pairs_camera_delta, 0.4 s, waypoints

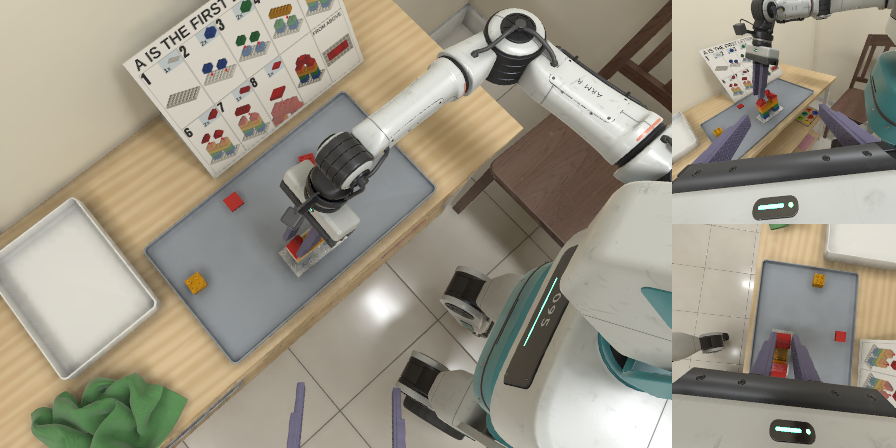R -69 31 905, -31 45 84, -64 -75 17, 27. L 18 251 749, 6 -79 60, 100 5 -3, 128. Camera 1029, 0 -23 -97

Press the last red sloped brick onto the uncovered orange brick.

R: position x=+0 y=+3 z=+8 rotation rx=+0.0 ry=+0.5 rz=-0.1 grip=-27 | L: position x=+0 y=+0 z=+0
